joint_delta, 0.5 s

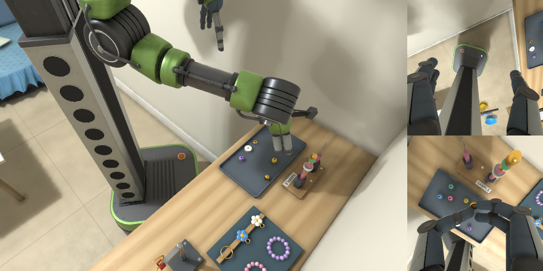R joints 31 -5 90 42 -85 61, 452 -349 126, 28 -9 -95, -22 -98 3, 1, tips 0 -10 129, 12 10 132, -12 6 130. L joints -29 -19 125 31 -78 130, 318 24 255, 2 -2 -100, 18 -98 2, 126, tips 0 75 145, 12 -74 147, -12 -74 147. Torso joints 842. Base. Camera 202 -733 669, 6 64 -77, 99 -13 -3

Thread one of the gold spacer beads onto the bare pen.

R446733295505399680499t500503498i500495497m500500500 L500498502500501500500 B500500500
